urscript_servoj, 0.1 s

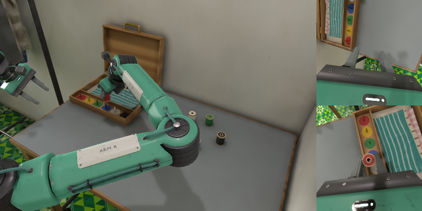R joints 105 59 -97 107 -65 61 -28, 588 -205 107, 17 56 -81, 95 -30 0, 29. L joints 118 30 -95 128 -93 67 -3, 456 -4 142, 40 -33 -86, -86 18 -47, 51. Torso joints 456. Base. Camera -118 -672 676, 75 26 -61, 33 -95 0
servoj([1.8375, 1.0258, -1.6948, 1.8693, -1.1284, 1.0657, -0.4952]) # right
rq_move(189) # right
servoj([2.0510, 0.5293, -1.6542, 2.2389, -1.6294, 1.1626, -0.0447]) # left
rq_move(137) # left
set_torso([0.456])
set_base([0.000, 0.000, 0.0000])

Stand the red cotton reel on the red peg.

servoj([1.8221, 0.9541, -1.6890, 1.8504, -1.1456, 1.0402, -0.4640]) # right
rq_move(197) # right
set_base([0.000, 0.000, 0.0006])
